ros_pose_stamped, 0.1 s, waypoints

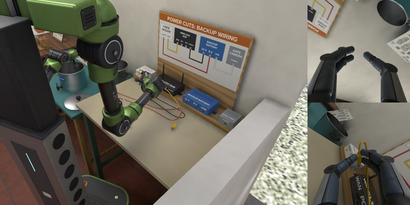R 611 -139 138, 81 58 -2, 31 -40 87, 6, tips 0 -11 145, 12 12 146, -12 11 147. L 532 202 282, 93 -35 -7, 26 81 -52, 21, tips 0 20 146, 12 -19 147, -12 -19 147. Base. Camera -515 -651 865, 74 29 -61, 37 -93 2
right_pose: {position: {x: 0.6113, y: -0.1392, z: 0.1382}, orientation: {x: 0.479, y: 0.529, z: 0.685, w: 0.147}}
right_gripper: {position: 0.0056}
right_thumb: {thumb_x: 0.0000, thumb_y: -0.0110, thumb_z: 0.1448}
right_index: {index_x: 0.0115, index_y: 0.0119, index_z: 0.1459}
right_middle: {middle_x: -0.0115, middle_y: 0.0114, middle_z: 0.1469}
left_pose: {position: {x: 0.5316, y: 0.2017, z: 0.2822}, orientation: {x: -0.070, y: 0.730, z: -0.300, w: 0.611}}
left_gripper: {position: 0.0214}
left_thumb: {thumb_x: 0.0000, thumb_y: 0.0199, thumb_z: 0.1456}
left_index: {index_x: 0.0115, index_y: -0.0186, index_z: 0.1468}
left_middle: {middle_x: -0.0115, middle_y: -0.0186, middle_z: 0.1468}
base: {forward: 0.0000, left: 0.0000, turn_left: 0.000}

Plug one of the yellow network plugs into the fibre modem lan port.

right_pose: {position: {x: 0.6342, y: -0.0875, z: 0.1056}, orientation: {x: 0.235, y: 0.637, z: 0.704, w: 0.207}}
right_gripper: {position: 0.0000}
right_thumb: {thumb_x: 0.0000, thumb_y: 0.0005, thumb_z: 0.1398}
right_index: {index_x: 0.0115, index_y: 0.0038, index_z: 0.1429}
right_middle: {middle_x: -0.0115, middle_y: 0.0003, middle_z: 0.1425}
left_pose: {position: {x: 0.5310, y: 0.2019, z: 0.2824}, orientation: {x: -0.070, y: 0.730, z: -0.300, w: 0.611}}
left_thumb: {thumb_x: 0.0000, thumb_y: 0.0201, thumb_z: 0.1456}
left_index: {index_x: 0.0115, index_y: -0.0187, index_z: 0.1471}
left_middle: {middle_x: -0.0115, middle_y: -0.0187, middle_z: 0.1471}
base: {forward: 0.0000, left: 0.0003, turn_left: 0.001}
